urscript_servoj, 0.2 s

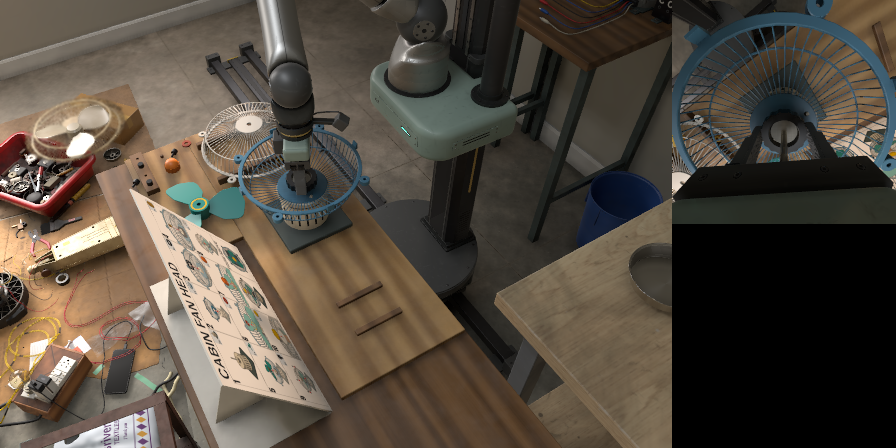R joints 26 50 75 113 -55 65 -81, 451 213 958, 0 0 -100, 43 90 0, 60. Torso joints 530. Base. Camera 745 1024 1797, -27 -60 -76, -89 45 -4
servoj([0.4518, 0.8735, 1.3071, 1.9657, -0.9651, 1.1264, -1.4181])
rq_move(117)
set_torso([0.530])
set_base([0.000, 0.000, 0.0000])

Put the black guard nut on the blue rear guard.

servoj([0.4257, 0.7963, 1.2300, 1.9659, -0.8846, 1.0617, -1.0182])
rq_move(139)
set_base([0.000, 0.000, -0.0004])
